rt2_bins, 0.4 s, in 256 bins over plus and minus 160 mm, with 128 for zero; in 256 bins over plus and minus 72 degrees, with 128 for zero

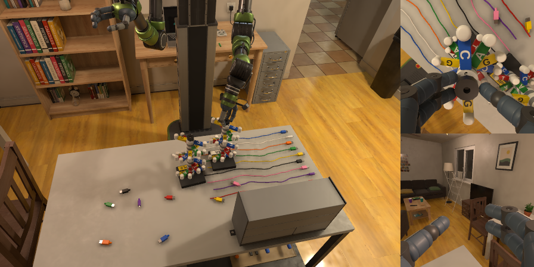R 569 -438 1456, 81 -58 -3, -57 -81 14, 44, tips 0 -31 146, 12 30 147, -12 30 146. L 661 -4 1043, -1 1 -100, 70 -72 -1, 27, tips 0 23 145, 12 -20 146, -12 -20 147. Base. Camera 1475 -298 1837, -68 15 -72, 19 98 2

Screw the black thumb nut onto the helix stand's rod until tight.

0 128 128 128 128 128 128 166 128 128 128 128 128 128 128 128 128 128 128 128 128 128 121 248 128 111 121 128 141 123 128 141 122 128 128 128
